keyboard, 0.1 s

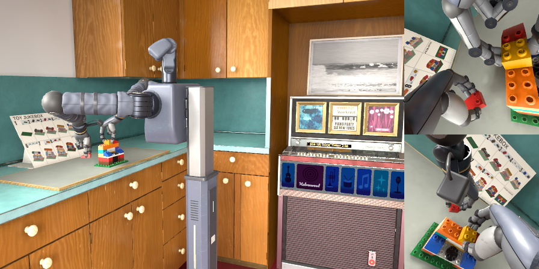R -488 278 1852, -2 100 0, -91 -2 41, 25, tips 14 27 124, 24 67 125, 7 67 125, -10 43 56, -22 42 51. L -599 347 1842, 0 100 0, 15 0 -99, 26, tips 15 -26 124, 24 -66 125, 6 -67 125, -10 -40 64, -21 -40 58. Base. Camera 413, 0 13 99, 100 1 0

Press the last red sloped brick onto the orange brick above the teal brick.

R> x15 L> x15
